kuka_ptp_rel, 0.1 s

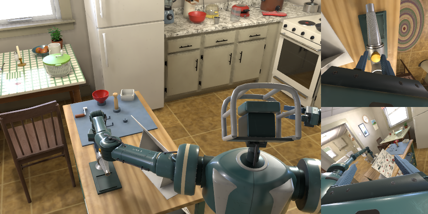R joints 38 36 8 123 -69 77 0, 386 -159 529, 24 97 -7, 93 -25 -28, 110. L joints 70 77 -76 48 -90 83 163, 391 686 184, 1 0 -100, -20 98 -1, 36. Torso joints 479. Base. Camera -773 149 1248, 83 16 -54, 19 -98 0

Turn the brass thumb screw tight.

; hold
